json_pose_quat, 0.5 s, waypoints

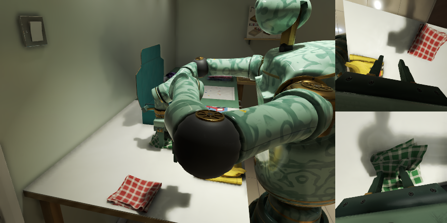R 525 -54 795, 0 -3 -100, 1 -100 3, 42. L 383 207 895, -1 0 -100, 100 1 -1, 42. Base. Camera 284 767 1266, 24 -90 -37, -97 -26 0
{"right": {"position": [0.525, -0.054, 0.795], "rotation": [0.016, 1.000, 0.006, 0.001], "gripper": 0.042}, "left": {"position": [0.383, 0.207, 0.895], "rotation": [0.003, -0.705, -0.709, 0.003], "gripper": 0.042}, "base": [0.000, 0.000, 0.000]}

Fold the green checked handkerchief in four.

{"right": {"position": [0.524, -0.064, 0.793], "rotation": [0.017, 1.000, 0.006, 0.001], "gripper": 0.061}}
